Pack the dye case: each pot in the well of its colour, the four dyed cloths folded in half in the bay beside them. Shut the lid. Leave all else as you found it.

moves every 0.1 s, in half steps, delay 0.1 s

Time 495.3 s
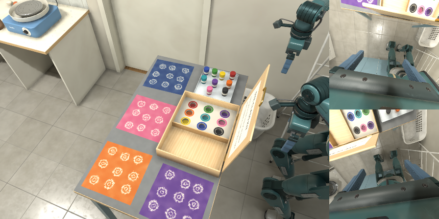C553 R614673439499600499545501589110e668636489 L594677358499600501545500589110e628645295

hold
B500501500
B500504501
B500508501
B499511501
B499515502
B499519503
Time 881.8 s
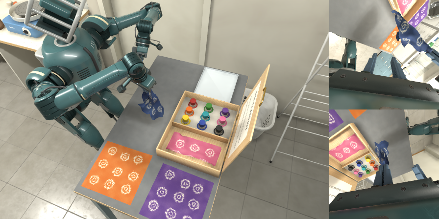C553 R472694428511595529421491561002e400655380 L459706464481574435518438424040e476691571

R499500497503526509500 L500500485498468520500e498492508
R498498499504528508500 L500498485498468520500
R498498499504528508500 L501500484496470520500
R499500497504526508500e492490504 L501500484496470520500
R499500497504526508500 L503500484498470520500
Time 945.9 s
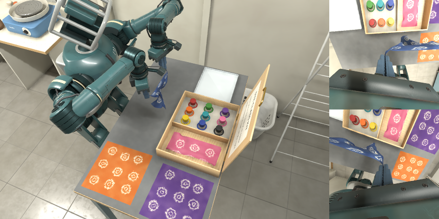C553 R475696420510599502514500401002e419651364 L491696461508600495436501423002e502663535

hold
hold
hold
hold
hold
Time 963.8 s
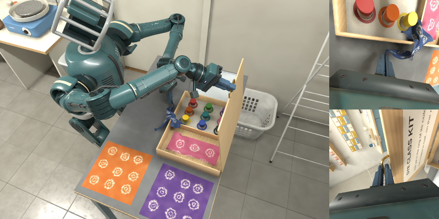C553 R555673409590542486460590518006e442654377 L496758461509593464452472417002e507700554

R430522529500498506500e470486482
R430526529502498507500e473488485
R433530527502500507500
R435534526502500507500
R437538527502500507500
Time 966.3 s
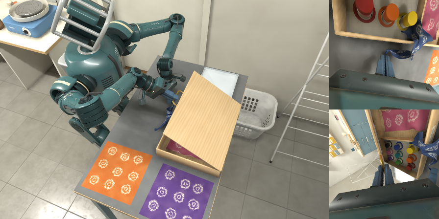C553 R504713430581558490446581523006e436654370 L496758461509593464451472417002e507700554

R489532507501498503500
R487538508501500503500e519512508
R482546509501500504500e522514509
R482552509501500504500e525520508
R482554509503500505500e527526508
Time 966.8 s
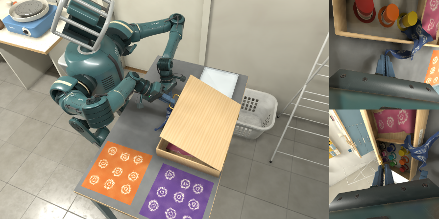C553 R500723432579560490443579524006e440657371 L496758461509593464451472417002e507700554

R484554510e529528509
R487552508501498503500e527530508
R487552507501498504500e525532508
R490548505503500505500e521530507
R492546504e520530508
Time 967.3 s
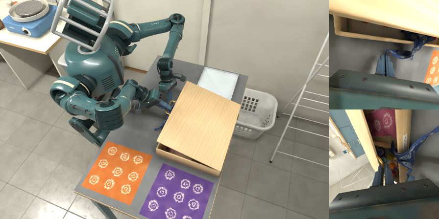C553 R496737434577563492441577525006e447665373 L496758461509593464451472417002e507700554

R492540504501500503500
R494536505501500503500
R495532503501500503500
R495530503501500503500
R497528503501500503500
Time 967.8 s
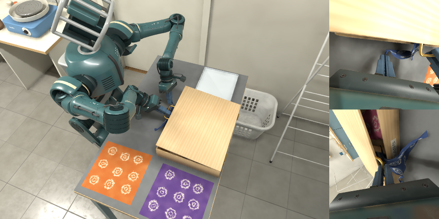C553 R494747435576564492439575525006e452672375 L496758461509593464451472417002e507700554

R497524501501500503500
R497520501
R497518501
R497514501501500503500
R499510502
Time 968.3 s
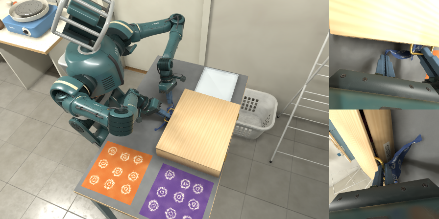C553 R494753435575566492438574526006e454677375 L496758461509593464451472417002e507700554

R499506502e503500505
Re503498505
hold
hold
hold
hold
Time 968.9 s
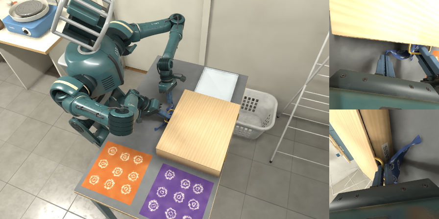C553 R494754435574566492437573526006e454678376 L496758461509593464451472417002e507700554

hold
R499502502
R499504502
R499506502
R499508502
hold
R497508501
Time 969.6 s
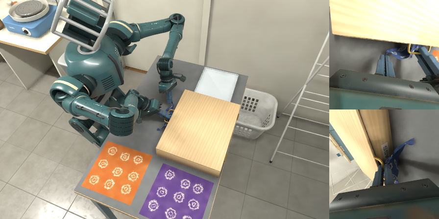C553 R494755435575566492438574526006e454678376 L496758461509593464451472417002e507700554

hold
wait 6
R500508500501500503510
R497504501
R496500501
R496494501
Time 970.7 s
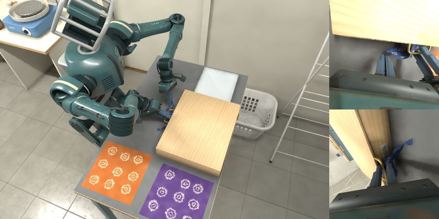C553 R493755435575566493438574526016e454679376 L496758461509593464451472417002e507700554

R489488501
R485486502
R487490500
R494494498
R495496496
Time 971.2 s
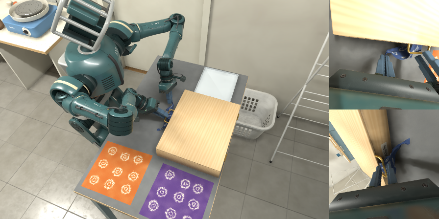C553 R491752435575566493437573526016e454677375 L496758461509593464451472417002e507700554

R492494498
R490494497497496503500
R489492496494488506500
R485492495491480510500e478466489
R482494497488474513500e473458485
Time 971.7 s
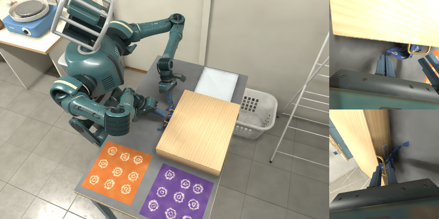C553 R488751434573568495434572520016e452674374 L496758461509593464451472417002e507700554

R482494497487472515500e470458489
R481494494487472515512
R481494494485472514500
R481498494485470516500
R481500492486470517500
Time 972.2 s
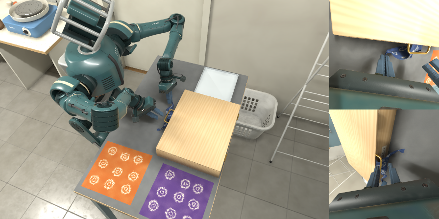C553 R483749433563577503423563492028e444664371 L496758461509593464451472417002e507700554

R480500490487472515500
R480502490485472514500e476472497
R480504490485470514500e478486491
R483506488485470516500e481496486
R483510488485472516500e488504486
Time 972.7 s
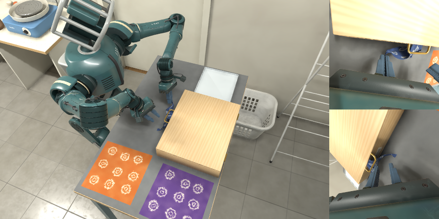C553 R478750430551586508422549462028e437656369 L496758461509593464451472417002e507700554

R488514490487472515500e493508489
R492518491487470515500e499512491
R496520492485470516500e508516494
R497520495485470516500e515518500
R501520496485470516500e518508510
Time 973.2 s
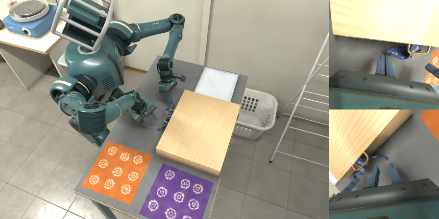C553 R476754428536593507430532436028e436659366 L496758461509593464451472417002e507700554

R504518499485470514500e523498522
R504518499485470514500
R504518499485470514500
R507518498487472515500
R507516498487474515500
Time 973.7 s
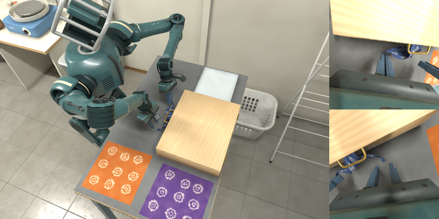C553 R477759427521598502447513416028e442659371 L496758461509593464451472417002e507700554

R507514498488474513500
R506512500488476511500
R504512499491484508500
R506510500494490505500
R506510500
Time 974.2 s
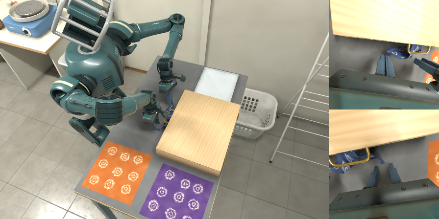C553 R478762427512599495464499407028e447662376 L496758461509593464451472417002e507700554

R504508501
R504506499
R503504499
R502502501
R502502501
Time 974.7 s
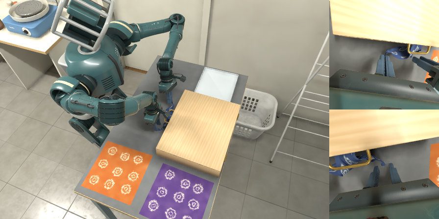C553 R479764427511599494465498406028e449663377 L496758461509593464451472417002e507700554

hold
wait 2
R500502500
R502506501
R504512501502502501500
R504518499
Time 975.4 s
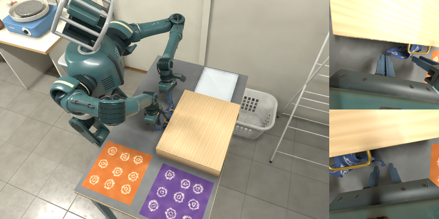C553 R480765427511599494465498406028e449664377 L496758461509593464451472417002e507700554

R504520499502502501500
R504518501e506522494
R504516501501500503500e504526487
R504514501e504524489
R503510499502502501500
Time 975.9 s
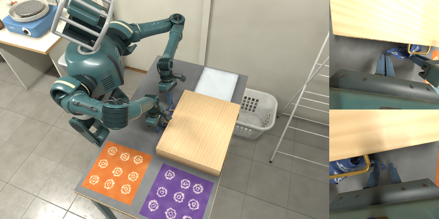C553 R481770427510599496464500407028e451669376 L496758461509593464451472417002e507700554

R500504500
R500502500
hold
hold
R500502500
R500506500
hold
hold
R500504500
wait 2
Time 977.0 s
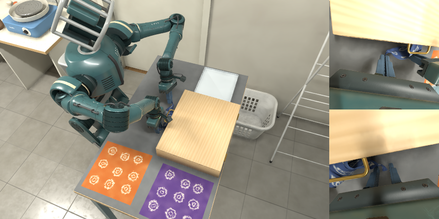C553 R481771427510599497463500407028e451671375 L496758461509593464451472417002e507700554

hold
R500504500500500500493
hold
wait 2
R500502500500500500493
hold
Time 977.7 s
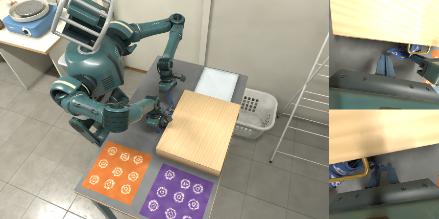C553 R481771427510599497463500407021e451671375 L496758461509593464451472417002e507700554

hold
R501504498500500500497
hold
hold
R500504500500500500496
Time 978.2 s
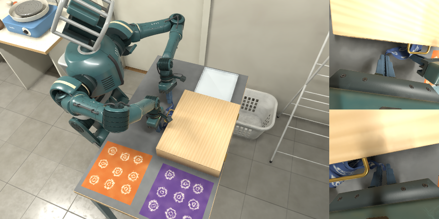C553 R481771427510599497463501407012e451671375 L496758461509593464451472417002e507700554

hold
hold
R500502500
hold
R500504500500500500495
hold
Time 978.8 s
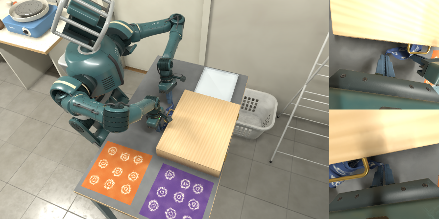C553 R481771427510599497463500407004e451671375 L496758461509593464451472417002e507700554

hold
R500502500
hold
hold
R500504500
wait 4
R500502500
R501500498 L500500500502502501500
R499494497 L499500502503504499500
R497490495 L499500502503508499500
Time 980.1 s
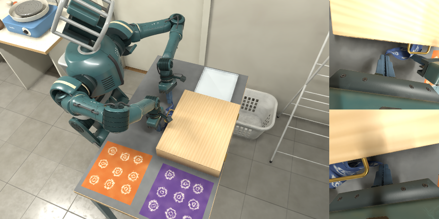C553 R481771427509600497463501407002e451671375 L496758461509593464451473417002e507700554

R497484495500498500500 L499500502504510499500
R497482495500494500500 L499500502504512499500
R497480491503488499500 L499500504504512499500
R495480488503482497500 L499500504505514497500
R496480486506478495500 L499500504507514498500
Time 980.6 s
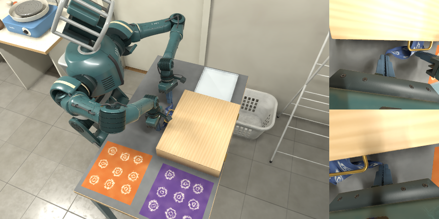C553 R480767426510599498468501405002e448669372 L496758462507594467443476421002e508699554

R494482486505478497500 L499500504507514498500
R495484482503478497500 L499500504505516497500
R493486481503478497500 L499500504505516497500
R493486483505480497500e466508467 L499500504506514500500
R495488484505482497500e467520465 L499500502506514500500
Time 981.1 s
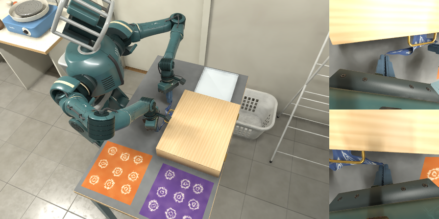C553 R479762421513599504488506401002e440667365 L495758463504596471432482429002e508698552

R495490484503484497500e471518472 L499502502505512497500
R494492486503486499500 L499502504505510497500
R497492491503488499500 L499500504503508499500
R498494493501490498500 L499498502502504501500
R498496493 L499500502502504501500
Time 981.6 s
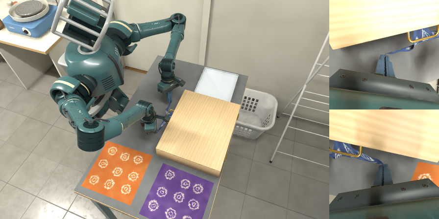C553 R478759418515598510503509400002e432670357 L495758463503597475425486436002e509697551

R497498495500498500500
hold
hold
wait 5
L500498500
R500496500 L502496501
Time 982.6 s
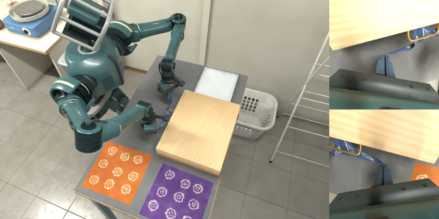C553 R477759417515598510506509401002e431670357 L495758464502597476424486437002e509697550

R500492500 L503492499
R501490498 L503488499
R503486499 L501486498
R503482499 L503484499
R505478497 L505480497
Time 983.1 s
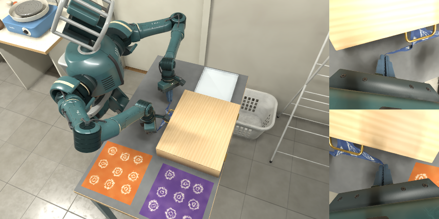C553 R478756417515598510506509401002e430669356 L495755463502597476424486437002e509696550

R507478498 L509478497
R512482495 L514480496
R517484493 L517484493
R519490491 L519490491
R520494489 L522496490
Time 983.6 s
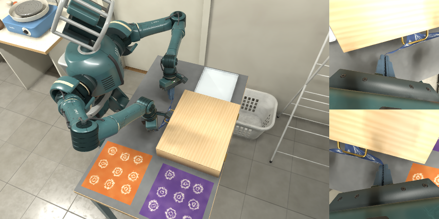C553 R480751416515598510506509401002e429668356 L498750462502597476424486437002e509693550

R522498490 L524500491
R524500491 L524500491
R522502490 L524500491
R523500488 L524502491501500498500
R522500490e507498504 L523502493
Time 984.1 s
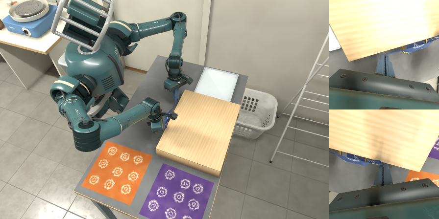C553 R486751414515598510506510401002e431669357 L504749459502597476424486437002e510693548

R522500490e508498507 L523500493
R522500490e507500504 L521500492
R518500489500500500500 L519500493
R516500490 L516500495
R513500492 L514502496
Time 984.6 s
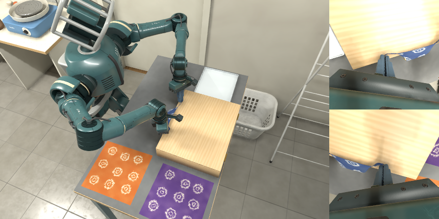C553 R492751411515598511507510401002e433669358 L510750457502597476423486437002e510694546

R513500493 L514502496
R515500492 L516502495
R513500493 L514500496
R508502496 L506500500
hold
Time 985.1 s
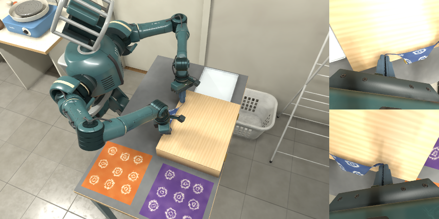C553 R494751411515598511507510401002e433670358 L512750456502597476423486437002e511694545

R501500496
hold
hold
hold
R500500500
hold
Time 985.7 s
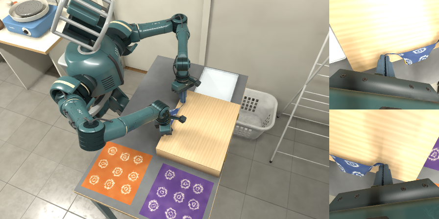C553 R495751410515598511506510401002e434670358 L513750456502597476423486437002e511694545

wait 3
R501500498 L504500501
R503500497 L506500500
R508500496 L507500498
R510500495 L511500497
R513500493 L516502497
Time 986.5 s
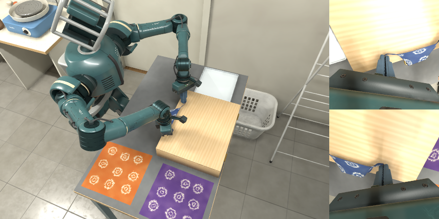C553 R496751410515598511507510401002e434670358 L514750455502597476423486437002e511694544

R515500492 L516502497
R516502490 L516500495
R516502490 L518500495e502494494
R516502490 L519502493e500492494
R518500489e505502506 L519502493
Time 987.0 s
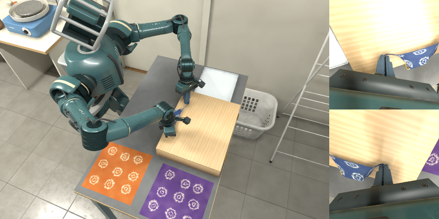C553 R500751408515598511507510401002e436671359 L518750454502597476423486437002e511694542

R516500490 L518500495
R520500489 L521502494
R515504492 L516504495
R513500493 L514500496
R511502493 L514502496
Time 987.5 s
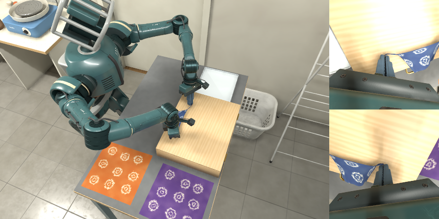C553 R504751406515598511507510401002e437672360 L522750452502597476423486437002e512693540

R508500494 L509502497
R506500495 L507502498
R506500495 L506502500
hold
hold
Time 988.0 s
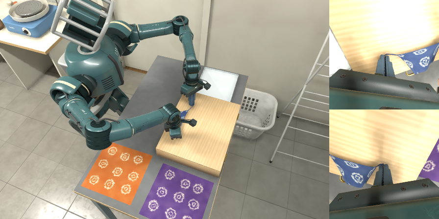C553 R505751405515598511507510401002e438673360 L523750451502597476423486437002e512693539

hold
hold
R501500498
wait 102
R503500499 L504500501
R503500497
R506500495 L506500500501498498500
R508500494500502500500 L509502499
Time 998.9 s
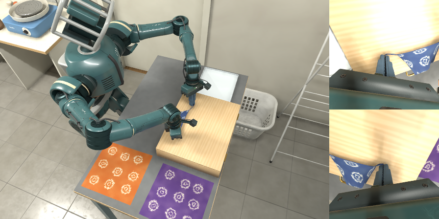C553 R506751405515598511507510401002e438673361 L524750451502597476423486437002e512693539

R513500493498504499500 L513502498500496500500
R514500494498504499500 L514500496
R515500492501504498500 L516500495500496500500
R516500490501504498500 L517500493500496500500
R516500490 L517500493501496498500
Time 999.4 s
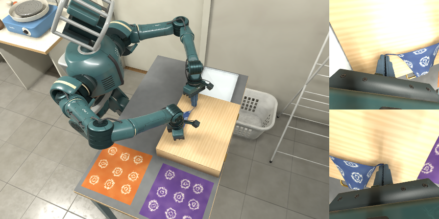C553 R509751404515598510504510401002e440674361 L527750450503597476425486435002e512694537

R518500491498504499500 L516502495501496498500
R518500491499506497500 L516502495500496500500
R518500489 L516500495500496500500
R521500488499504497500 L517500493502496501500
R521500486499506497500 L519502493500496500500
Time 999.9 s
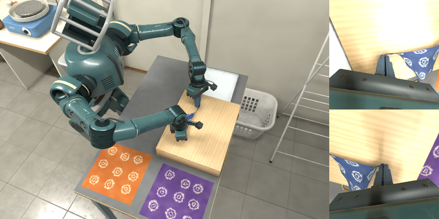C553 R512751403516598510502510401002e441675362 L531750448504597476427486433002e513694535

R518502491 L517502493500496500500
R516498490500504500500 L514500494
R516500490500504500500 L514502494501498498500
R514500490499504497500 L512500495
R513500492 L511500497500496500500
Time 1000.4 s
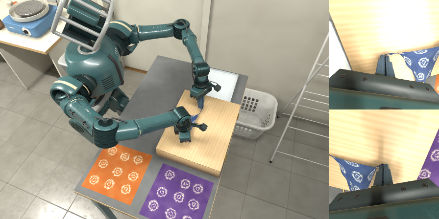C553 R517751401516598510499510401002e443676364 L535750446504597476429486431002e513694532

R513500492499504497500 L509502499
L507502498
hold
R500500500 L503500499
hold
